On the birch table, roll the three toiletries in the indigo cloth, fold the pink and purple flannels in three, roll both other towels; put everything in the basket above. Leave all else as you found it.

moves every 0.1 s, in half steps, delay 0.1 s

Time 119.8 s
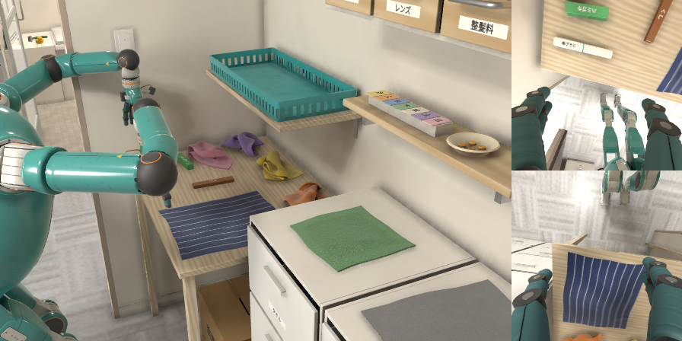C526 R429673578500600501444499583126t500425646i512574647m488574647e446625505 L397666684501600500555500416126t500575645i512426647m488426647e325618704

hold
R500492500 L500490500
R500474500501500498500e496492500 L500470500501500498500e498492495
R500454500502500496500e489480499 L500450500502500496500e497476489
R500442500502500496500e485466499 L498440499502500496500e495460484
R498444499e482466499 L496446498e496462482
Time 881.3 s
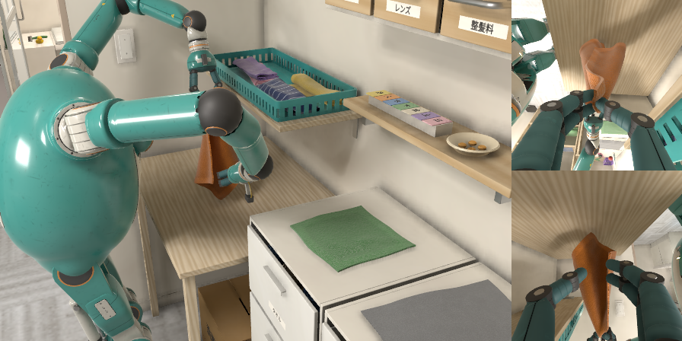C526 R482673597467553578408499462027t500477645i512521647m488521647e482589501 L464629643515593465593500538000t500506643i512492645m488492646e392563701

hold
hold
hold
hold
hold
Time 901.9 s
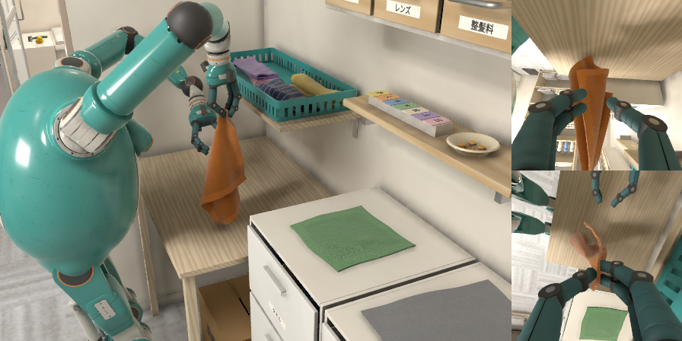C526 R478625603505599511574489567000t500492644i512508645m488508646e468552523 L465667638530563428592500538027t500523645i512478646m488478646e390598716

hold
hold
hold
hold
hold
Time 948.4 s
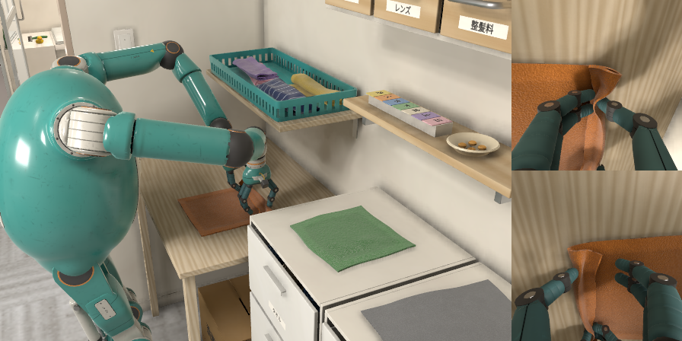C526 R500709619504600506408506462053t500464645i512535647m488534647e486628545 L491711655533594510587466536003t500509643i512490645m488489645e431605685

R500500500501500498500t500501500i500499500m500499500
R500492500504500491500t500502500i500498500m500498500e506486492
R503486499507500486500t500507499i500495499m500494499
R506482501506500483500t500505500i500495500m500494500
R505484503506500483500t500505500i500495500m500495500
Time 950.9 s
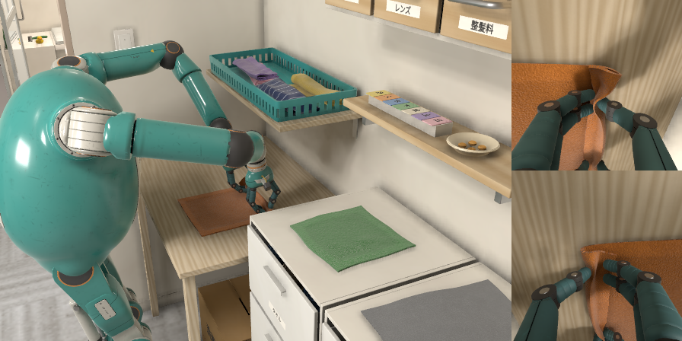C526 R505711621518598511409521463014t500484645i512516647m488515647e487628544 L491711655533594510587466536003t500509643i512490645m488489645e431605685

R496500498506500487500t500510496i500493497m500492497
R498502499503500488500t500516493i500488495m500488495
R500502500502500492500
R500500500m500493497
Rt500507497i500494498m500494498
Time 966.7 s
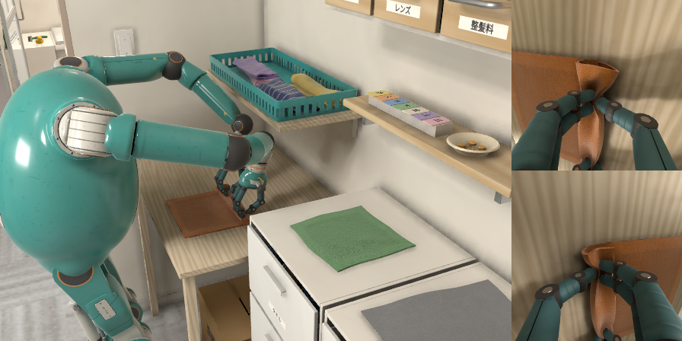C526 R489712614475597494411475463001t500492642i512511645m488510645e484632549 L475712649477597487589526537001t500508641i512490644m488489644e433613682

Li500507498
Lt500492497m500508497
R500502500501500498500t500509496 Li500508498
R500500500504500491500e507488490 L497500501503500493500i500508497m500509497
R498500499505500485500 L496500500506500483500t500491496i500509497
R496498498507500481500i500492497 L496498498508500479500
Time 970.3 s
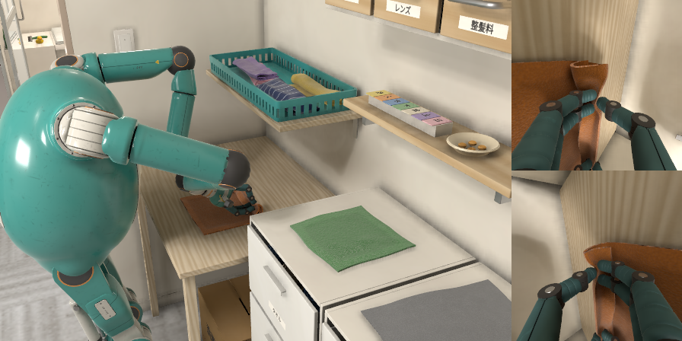C526 R493705616576556535448583479000t500491644i512509645m488508645e484639538 L479705650578556529552417521000t500508644i512492645m488490645e442604660

R498512499 L496512498
R496514498 L496512498e502510492
R495510497 L495510497e502506490
R493506497499500502500 L493506497499500502500
R491506496 L490504498
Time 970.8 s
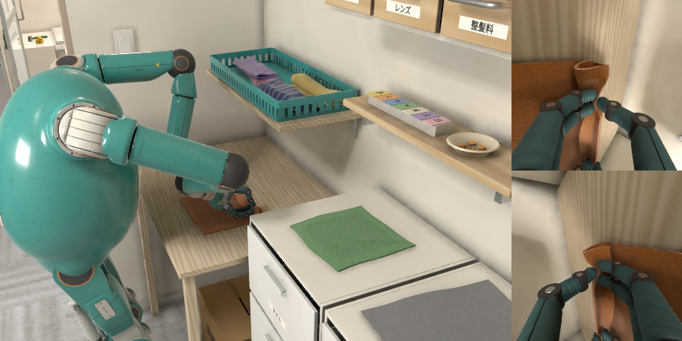C526 R493708616576556535448583479000t500491644i512509645m488508645e483641539 L478708650578556529552417521000t500508644i512492645m488490645e442606659

R489502495499500502500 L490502498499500502500
R488504497498500504500 L489504495498500504500e498502514
R491504496498500508500 L489504495497500507500e493500523
R490502498498500510500 L491504496496500509500e493498523
R491502496496500509500 L491502496497500507500e494496522
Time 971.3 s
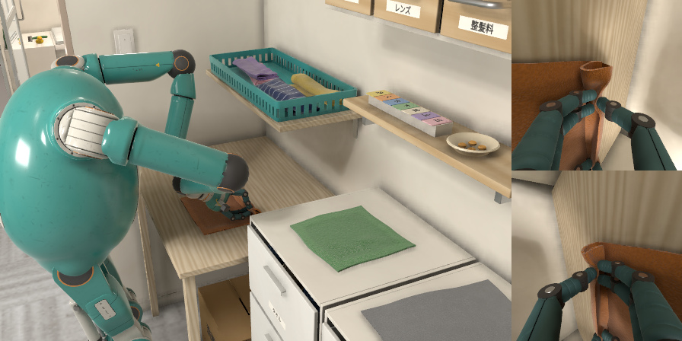C526 R490709615573560534445580478000t500491644i512509645m488508645e483641538 L476709649575560528555420523000t500508644i512492645m488490645e441606663

R489504495496500509500 L488504497496500509500e493498523
R491500496496500509500 L490500498496502509500e493494523
R491502496496500509500 L491500496495502511500e492494523
R489502495495500511500 L490502493495500511500m500510496e492496523
R491500496498500510500 L491500496498500510500e491496520
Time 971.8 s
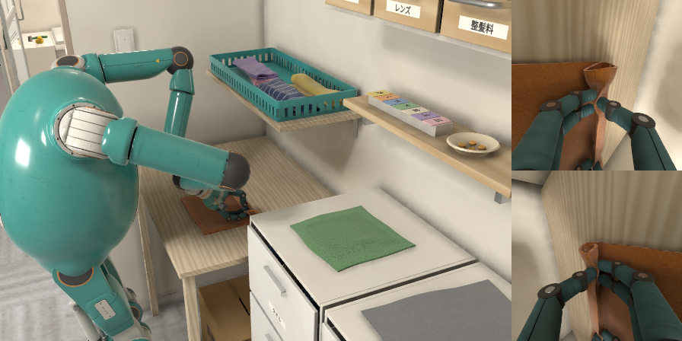C526 R487710613567567531438574475000t500491644i512509645m488508645e484639537 L473710648569568524562426526000t500508644i512492645m488490645e439605669

R490502498498500510500 L490502498498500510500e492498521
R490502498496500509500 L492502498496500509500e492498521
R493500497496500509500 L493502497496500509500e491500520
hold
hold
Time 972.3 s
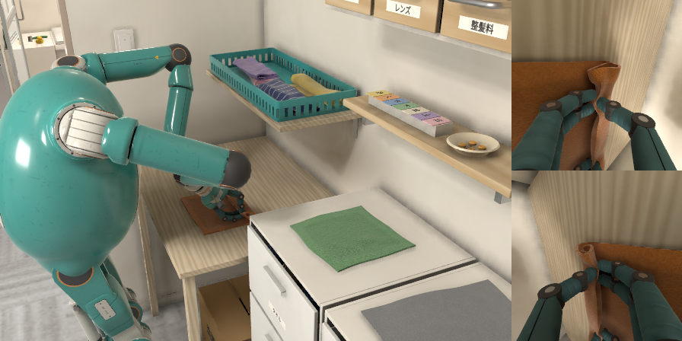C526 R484710612561574529432568472000t500491644i512509645m488508645e485638536 L470710647563574523568433528000t500508644i512492645m488490645e437604674

hold
hold
R500500500497500507500 L500498500497500507500e494494513
R500500500494500513500t500511495i500491497m500492497 L500498500494500513500t500489495i500508497m500509497e490488522
R500498500494500513500t500510495i500493497m500493497 L499498502493500514500t500491496i500507498m500508497
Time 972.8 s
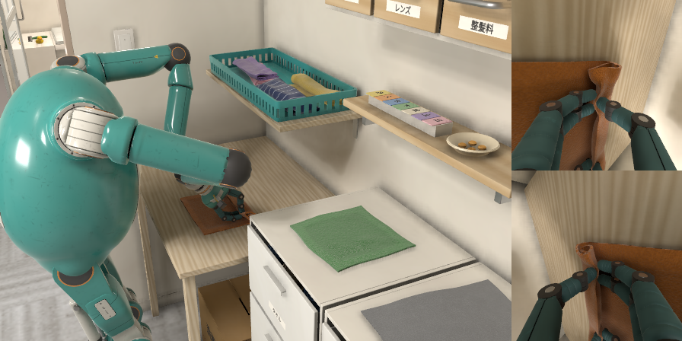C526 R484710612558576528429564471000t500491644i512509645m488509645e485636536 L470710646561577521571436529000t500508644i512492645m488490645e436603676

R498498499495500515500t500509496m500494497 L499500502493500514500t500492496i500506498m500507497e489488519
R498498499495500515500t500506497i500495498m500496498 L498498499495500515500t500495498i500504499m500505498e488492521
R498498499493500514500t500499500i500501500m500501500 L496498498495500515500t500501500i500499500m500501500
R496498498493500514500t500495501i500503501m500504501 L496498498494500513500t500506502i500496501m500497501e491490514
R496498498495500515500t500493502i500505501m500506501e504482500 L498498499494500513500t500508502i500494501m500495501
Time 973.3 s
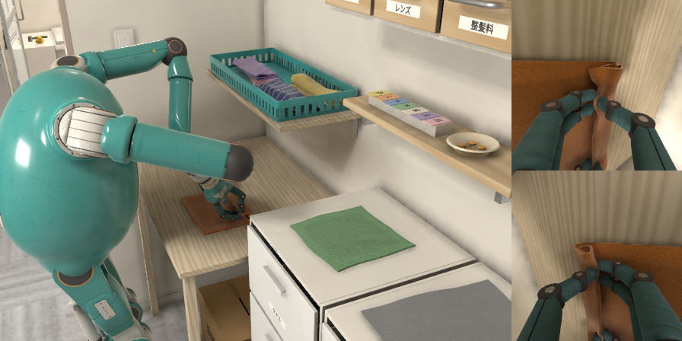C526 R483710612547585523421552468002t500491644i512510646m488510645e487633535 L469710646549585517579448533002t500509644i512490646m488490646e433600681

R496500498495500515500t500492502i500505501 L496500498493500514500t500508502m500495501e491492514
R496500498494500513500t500494501i500505501m500505501 L496498498493500514500t500505500i500495500m500496500
R494500499494500513500 L494500499496500514500i500497500m500497500e492498512
R494498499497500512500t500497500i500504500m500504500 L495498497497500512500t500503500i500497500m500497500
R495500497498500510500 L493502497496500509500i500497500m500497500
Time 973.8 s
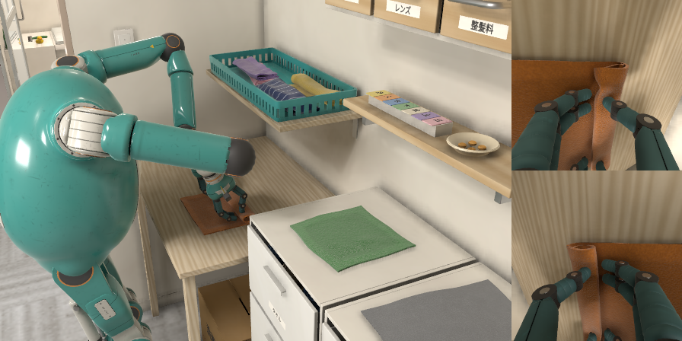C526 R482710612536592519415540465017t500482646i512516647m488516647e487629535 L468710646538592512585460535016t500517645i512484646m488484647e431598683

R493500497496500509500t500497500i500504500m500504500 L495500497496500509500t500504500i500496500m500496500
R493498497496500509500t500497500 L492500498496500509500m500496500
R495498497496500509500t500497500i500503500m500503500 L494498499496500509500t500503500i500497500
R495500497 L495500497t500502500i500498500m500498500
R495500497498500504500t500498500i500502500m500502500 L495500496498500504500t500502500i500498500m500498500
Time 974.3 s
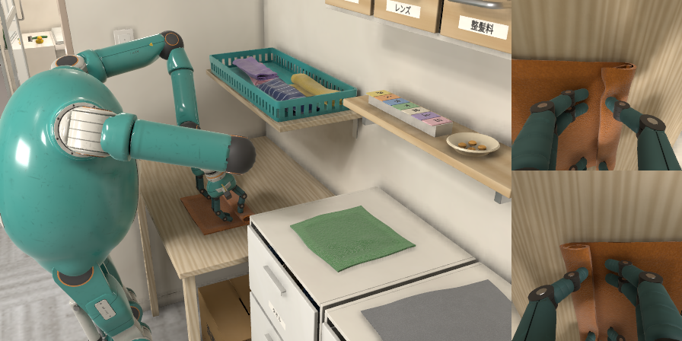C526 R480710611528595516412532464024t500479646i512520647m488520647e488628535 L466710645531595509588468536025t500521646i512480647m488480647e431596683

R493502497 L493502497i500498500
R495502497499500502500t500498500i500502500m500502500 L495500497499500502500t500502500i500498500m500498500
R495502497 L495500497
R496500498499500502500 L498500499499500502500
hold
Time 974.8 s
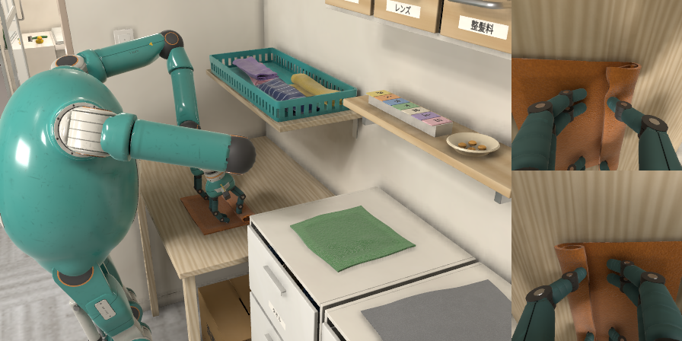C526 R478710610526595515412530464030t500476646i512523647m488523647e488628535 L464710644528596508588471537030t500524646i512477647m488477647e431596683

L500500500
hold
hold
R505492503497500505500t500499500i500502500m500502500 L505492504499500506500t500501500i500498500m500498500
R513484506497500512500t500497500i500503500m500503500 L511484505497500512500t500503500i500497500m500497500e495482502
R521480508497500512500 L517480506495500511500e494480504
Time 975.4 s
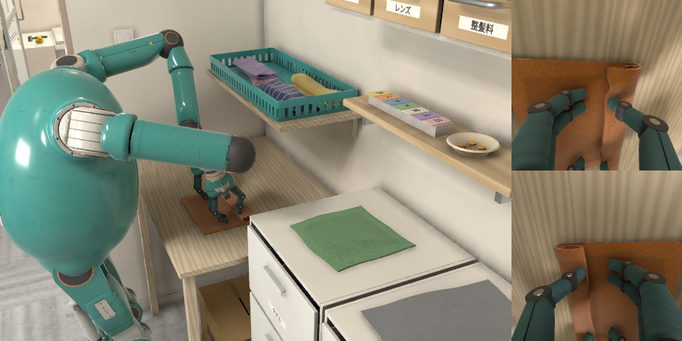C526 R479709610523596513411526464031t500475646i512524647m488524647e488626535 L465709645525597507589474537031t500525646i512476647m488476647e431593683

R526484510494500513500t500498500 L522484510494500513500t500502500e496488505
R537492515491500518500 L536492517493500519500
R548496520492500523500t500501500i500499500m500499500 L548498520492500523500t500499500
R551502520491500524500 L549504519489500523500m500501500
R542504518491500524500 L541506515488502525500i500501500
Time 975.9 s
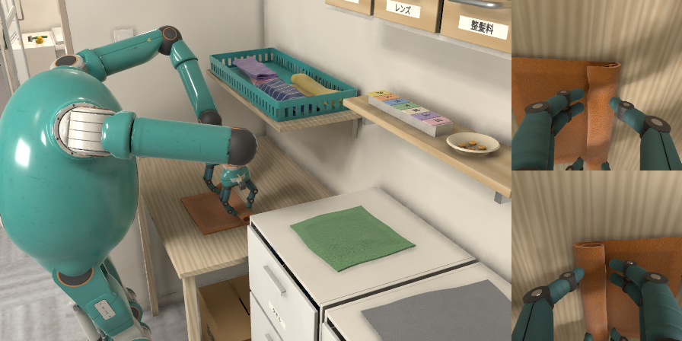C526 R489706614506600507408508462035t500473646i512526647m488526647e488625540 L474706649509600501592492539036t500527646i512474647m488474647e431596684

R525508512492500521500 L524508509490502522500
R509512504495500515500 L508512502492500516500
R502518501494500513500 L503518499494500513500
R502520501494500513500 L502520501495500511500
R502518501494500513500 L502518501494500513500
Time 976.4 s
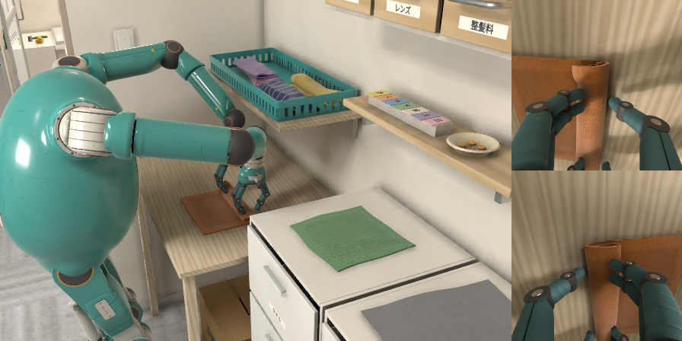C526 R493710616488599499408489462034t500474646i512525647m488525647e486629547 L478710650491599492592511538034t500526646i512475647m488475647e432607684

R504512502495500511500t500501500i500499500 L502512501494500513500t500499500m500501500
R500508500496500509500t500505498i500496499m500496499 L500508500496500509500t500495499i500504499m500504499
R498504499498500508500t500504500i500496500m500497500 L498504499497500505500t500496500i500503500m500504500
R496502498497500505500t500504499i500497499 L496500498499500506500t500496499m500503499
R496502498498500504500t500508498i500494499m500494499 L496500498499500506500t500491497i500507498m500507498
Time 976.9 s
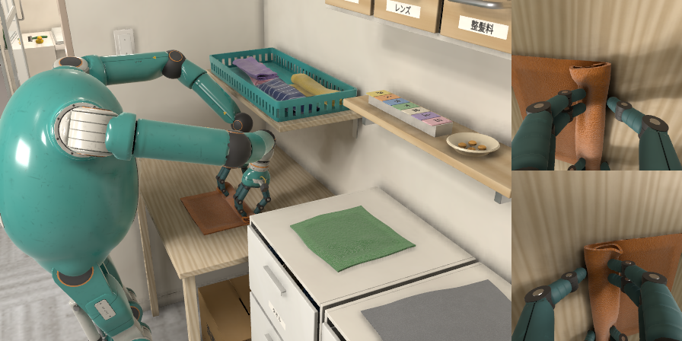C526 R493712616479598496410479463028t500478645i512522646m488523646e485631550 L478712650482598488590521538028t500523645i512477646m488478646e433612682

R496502498498500504500t500515495i500489497m500489497 L496502498497500505500t500485495i500512497m500512497
R496502498497500505500t500515495i500488497m500488497 L496502498497500505500t500485495i500512497m500512497
R496500498t500512496i500489497m500489497 L496500498498500504500i500510497m500510497
R496500498498500504500t500508497i500491498m500491498 L496500498498500504500t500492498i500509498m500509498
R496500498498500504500t500508497i500492498 L496500500
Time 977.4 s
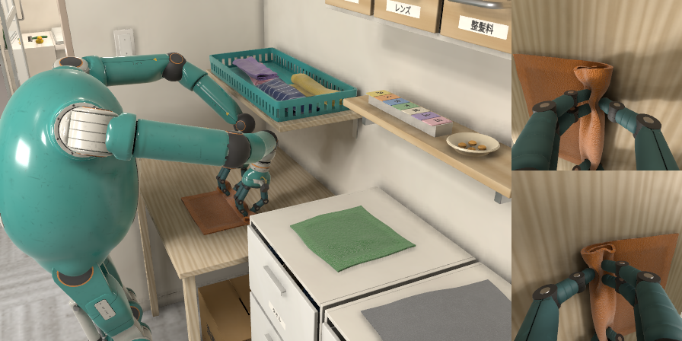C526 R491712615475597494411474463006t500489642i512513644m488513644e484632551 L477712649477596487589526537008t500511642i512485645m488486644e433614681

R496502498498500504500m500493498 L496500500498500504500
R499500497498500504500t500509497i500492498m500493498 Lt500491497i500509497m500509497
R496500498 L496502498i500510497m500510497
R496500498504500491500m500493498e507486486 L496500498503500493500t500490496
R495500496507500481500t500510496i500491497m500492497 L496498498509500482500
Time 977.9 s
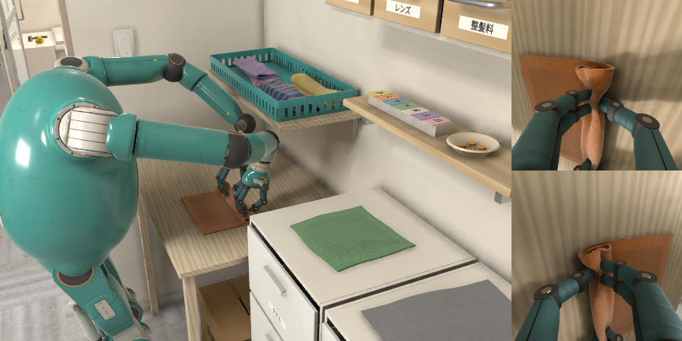C526 R490712615473596493411472464005t500490643i512512645m488512645e485631551 L476712649476596486589528537007t500511643i512487646m488487645e433613682

R495496496508500477500 L496496498511500477500i500510496m500510496
R495498497508500477500 L496498498510500478500
R496498498509500482500 L498496499507500481500t500489495m500510496
R498498499507500486500t500511495 L497496501505500485500e499470497
R500498500506500487500 L500496500506500487500
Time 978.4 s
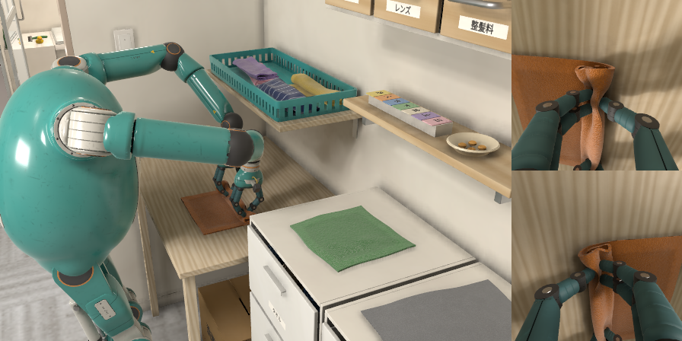C526 R490711615492600501408493462005t500489643i512511645m488511644e487627543 L475711649495600494592507538007t500511643i512487645m488488645e432603684

R503496499504500486500 L500496500506500487500
R501496498507500481500 L500498500508500484500
R502494501509500476500i500492497m500492498 L503494504510500478500
R504492502509500476500 L504492502510500474500e502468490
R504492502509500476500i500492497 L504492502510500474500e497484501
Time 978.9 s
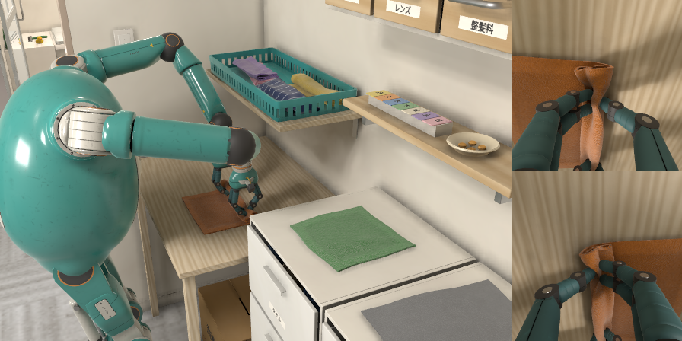C526 R490710615510599508408512462004t500489643i512510645m488510644e488625540 L476709649512599501592488538006t500512643i512488645m488489645e432595681

R504492502512500475500t500512495 L503494504511500477500e494500513
R506490501510500474500i500492497 L505490503512500475500e491512520
R504494500510500474500m500492497 L505494503511498472500
R505494503512500470500i500491497 L507492503513500468500t500488495
R504496502513500468500t500513494 L505494503513500468500
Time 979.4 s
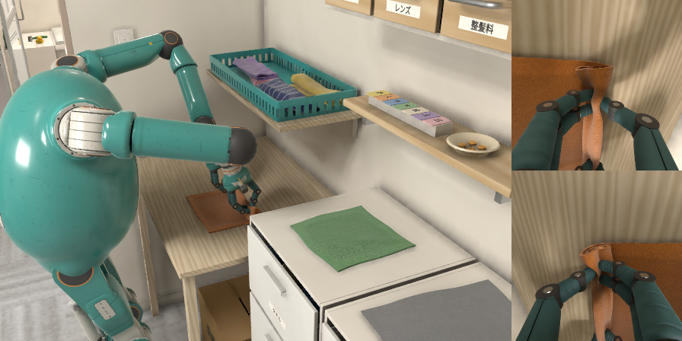C526 R492707616531593517413535465004t500489644i512510645m488510645e488624538 L478708650533594510587465536006t500512644i512488645m488489645e431597685

R502496501513500468500 L504494502513500468500
R502496501512500470500 L504494502513500468500i500509497e500532504
R502496501512500470500 L502496501513500468500m500509497
R502496501511500472500 L502498501511500472500t500487494
R502498501509500476500m500492497 L502498501509500476500e506530492
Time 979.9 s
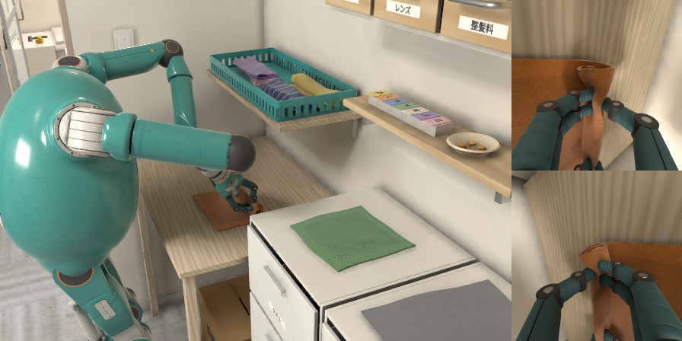C526 R493705616558576528429565472003t500489644i512509645m488510645e487631537 L479705650561576521571435529006t500513644i512489645m488490645e430607687

R500498500508500477500 L499498497510500478500e519510469
R500498500508500477500 L498500495510500478500e551472407
R501500498508500477500m500492497 L501500498510500478500m500509497e566454361
R501502498508500477500 L504498502510500478500e548474375
R498502499506500487500i500492497 L501498503504498486500e521496432
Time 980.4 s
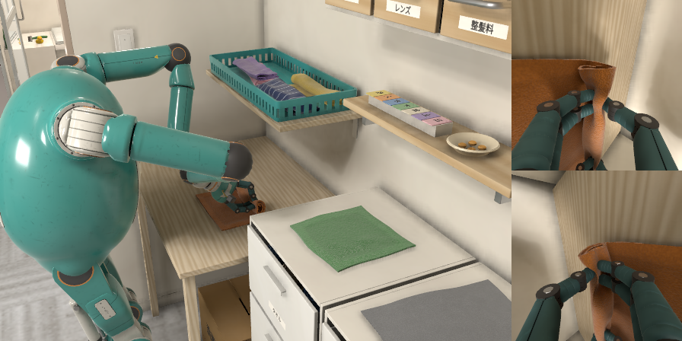C526 R494704616572561533443579477003t500489644i512508645m488509645e485635539 L480705650575561527557421523006t500513644i512489645m488490645e439603669

hold
Lt500486494
hold
hold
R498504499 L498506499i500509497
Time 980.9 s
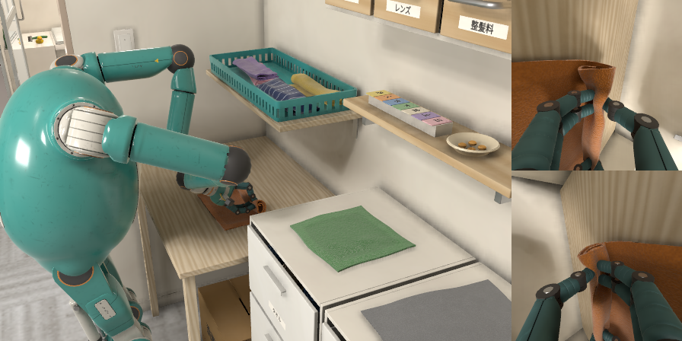C526 R494704616575556535448583480003t500489644i512508644m488509645e485637539 L480704650578556528552417522006t500512645i512489645m488490645e442603661

R498510499 L496512500
R496514498 L496514500
R493514497 L495514497e503512488
R491512496 L493510497
R491508496 L493508497
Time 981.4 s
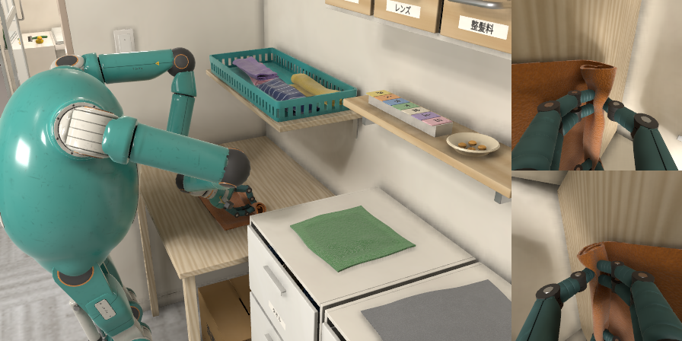C526 R493707616575556535448583479003t500489644i512508644m488509645e484639539 L479708650578556528552417522006t500513645i512490645m488490645e442606659

R490506498499500502500 L490506498501500503500
R490504498 L490504498500500504500
R490504498497500505500 L491504496497500505500e497502516
R491504496497500507500 L491504496497500507500e495502524
R491502496497500507500 L489504495497500507500e493500523
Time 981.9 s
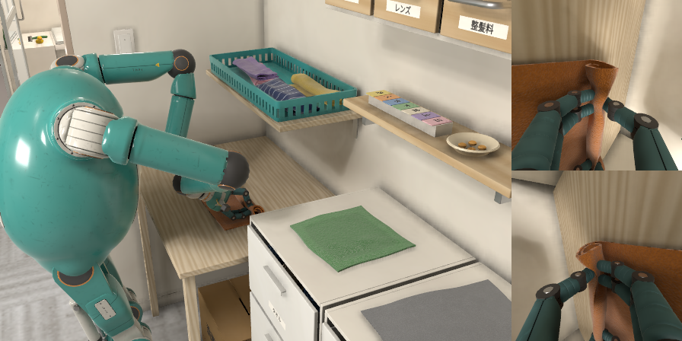C526 R490709615573559534445581478003t500489644i512508645m488509645e484640539 L476709649576559528555419523006t500512645i512490645m488490645e442606662

R491502496497500507500 L489502495497500507500e492496521
R491502496496500509500 L489502495496500509500e492494523
R489502495497500512500 L488502497495500511500m500510496e493494523
R488500497497500512500m500492497 L490500498495500511500e493494523
R488502497495500511500t500514494 L491500496495500511500e492494523
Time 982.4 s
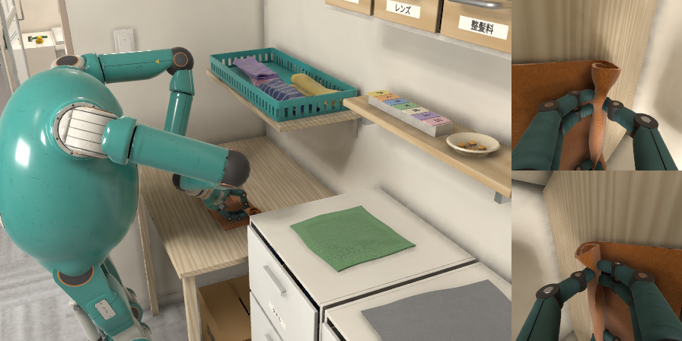C526 R487710614568566532438575476003t500489644i512508645m488509645e484639538 L473710648570567525561425526006t500512645i512489645m488490645e440605668

R491500496496500509500 L491500496496500509500e490496522
R493500497496500509500 L491502496497500507500e491498520
R493502497496500509500m500491497 L494502499497500507500e492498521
R495500497498500508500 L496500498496500509500e492498521
Ri500491496
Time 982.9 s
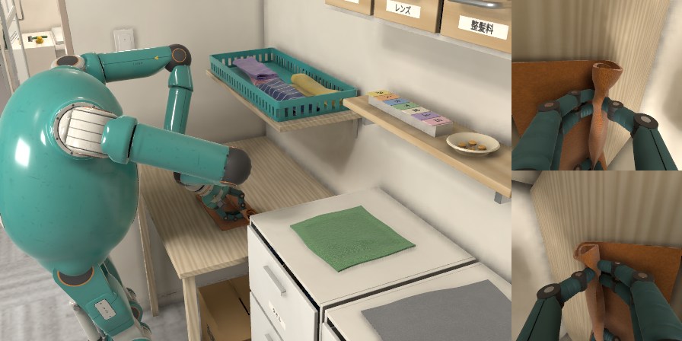C526 R485710613562573529432568473002t500490645i512509645m488510645e485637537 L471710647564573523567432528006t500512645i512489645m488489646e437604674

R500498500499500502500t500514493 Lt500486494
hold
hold
R502502501497500505500 L499500502497500505500i500510496e496496509
R501500498495500511500t500513494i500492497 L499500502497500512500e490490517
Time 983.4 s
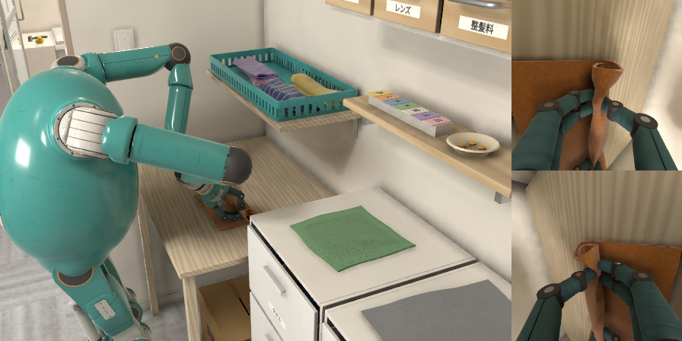C526 R484710613560575529431566472002t500490645i512509645m488510645e485636537 L470710647563575522569434529005t500511645i512489646m488489646e437604675

R501498498494500513500t500511495i500493497m500493497 L498498499496500514500
R498498499494500513500t500510496i500494498 L498498499494500513500e489490519
R496500498496500514500t500507497i500496499m500495499 L498500499494500513500t500490496i500508497m500508497e489494523
R496498498496500514500t500500499i500501500m500501500 L496500500494500513500t500498499i500502499m500502499e489494519
R496498498494500513500t500496501i500504501m500504501 L496498498494500513500t500503501i500498501m500498501e490490515
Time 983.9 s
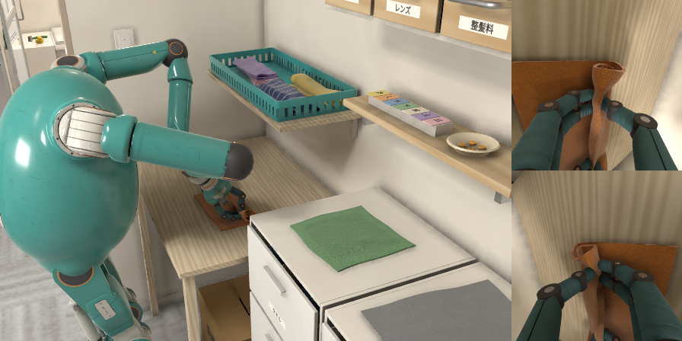C526 R484710612550583525423556469003t500489645i512510646m488510646e487632536 L470710646553583518576444532006t500511645i512488646m488489646e434601680

R496498498494500513500t500494501i500506501m500505501 L496498498496500514500t500505501i500496501m500496501e490492515
R496500498494500513500t500494501i500506501m500505501 L496498498496500514500t500505501m500496500
R496498498496500514500t500494500i500505500m500505500 L496498498494500513500t500506501i500496500m500495500e492492512
R495500497497500512500t500497500m500503500 L495500497495500511500t500505500m500497500
R494500499496500509500t500497500i500503500m500504500 L493500497495500511500i500497500m500497500
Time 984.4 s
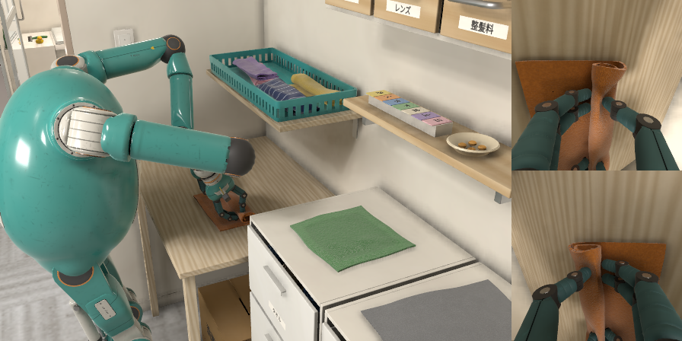C526 R482710611540589521417545466017t500482646i512517647m488516647e487630535 L468710646543589514582455535018t500518646i512484647m488483647e432599683

R492498498496500509500 L495498497496500509500
R490498498496500509500t500497500i500503500m500504500 L495498497496500509500t500502500i500497500m500497500
R493500497496500509500i500503500 L493500497496500509500
R495500497498500510500t500497500i500503500m500503500 L493500497496500509500t500502500i500497500m500497500e496498505
R495500497 L492500498
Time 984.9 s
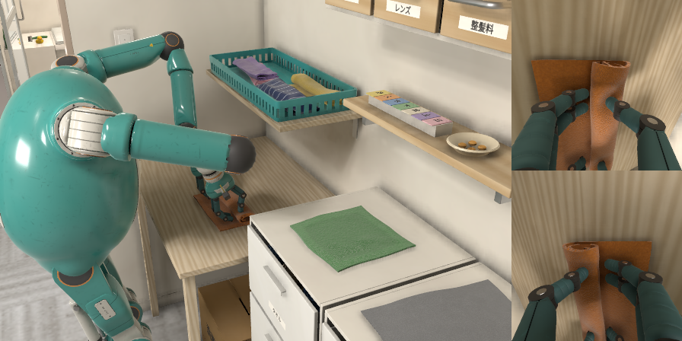C526 R480710611532593517414536465025t500479646i512520647m488521647e488628535 L466710645535593510586464536025t500522646i512480647m488480647e431597683

R495500497498500504500t500498500i500502500 L492500498498500504500t500502500i500498500
R493502497 L493502497t500501500m500499500
R495500497499500502500t500499500i500502500m500502500 L495500497499500502500t500501500i500498500m500498500
Rt500499500 L495502497
R498500499499500502500m500501500 L498500499499500502500
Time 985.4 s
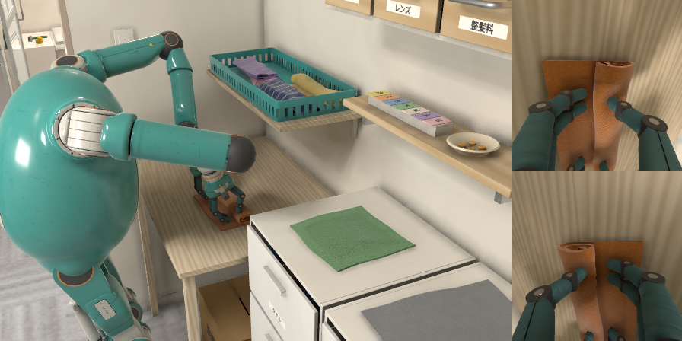C526 R478710610529594516413533464029t500476646i512523647m488523647e488628535 L464710644532594509587467537030t500524646i512477647m488477647e431597684

L498500499
R500500500 L500500500
hold
hold
R504498502503500493500t500498500i500501500m500501500 L502500501503500493500t500502500i500499500m500499500
R507498503508500484500t500497500i500503500m500503500 L504498502508500484500t500503500i500497500m500497500
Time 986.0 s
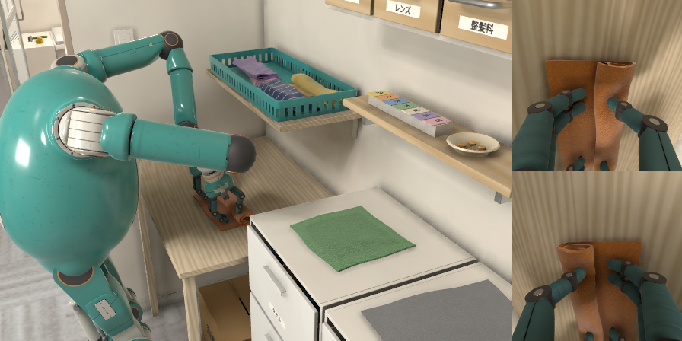C526 R478710610529594516413533464031t500476646i512524647m488523647e488628535 L464710644532594509587467537031t500524646i512477647m488476647e431597684

R509498504508500479500 L505496503509500480500
R513496506507500481500 L507496503509500480500
R513498506506500487500 L507498503505500485500
R511500505504500491500t500499500i500501500m500501500 L508498502502500492500t500501500
R509500504 L509500504502500496500e504498495
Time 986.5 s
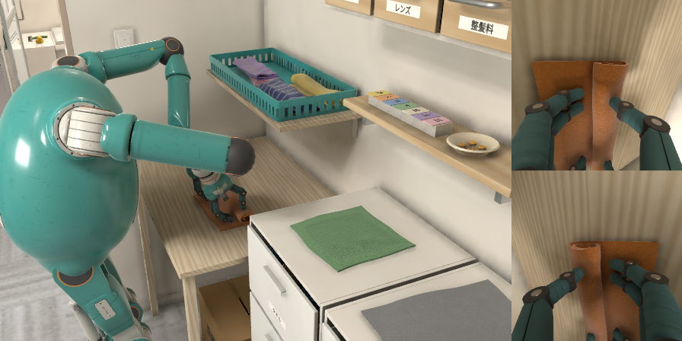C526 R482709611543588522419548467036t500473646i512526647m488526647e487630536 L466709645546588515581452534036t500527646i512474647m488474647e431602685

R510500502502500496500 L511500505502500496500
R512500503502500496500 L511500505502500496500
R512500503 L511500505
R509500504501500498500 L509500504
R507500503 L508500502501500498500
